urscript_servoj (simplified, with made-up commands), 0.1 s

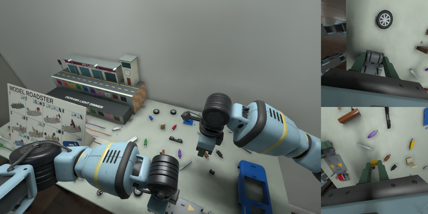R joints 81 35 -67 108 68 -101 -2, 456 -152 101, 1 1 -100, 93 -37 1, 20. L joints 82 13 -92 113 -119 93 -13, 314 -6 21, 0 1 -100, 93 -38 0, 50. Torso joints 452. Base. Head 0 42. Camera 170 0 574, 74 0 -67, 0 -100 0
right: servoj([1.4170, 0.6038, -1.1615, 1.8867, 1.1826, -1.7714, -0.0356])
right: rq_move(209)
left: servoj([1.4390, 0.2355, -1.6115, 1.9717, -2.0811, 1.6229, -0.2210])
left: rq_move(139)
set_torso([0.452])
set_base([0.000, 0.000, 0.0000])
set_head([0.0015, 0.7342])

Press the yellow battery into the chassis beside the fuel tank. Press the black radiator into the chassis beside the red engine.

right: servoj([1.4153, 0.6038, -1.1626, 1.8862, 1.1817, -1.7704, -0.0359])
right: rq_move(254)
left: servoj([1.4387, 0.2369, -1.6108, 1.9735, -2.0810, 1.6221, -0.2208])
left: rq_move(125)
set_base([0.000, 0.000, 0.0001])
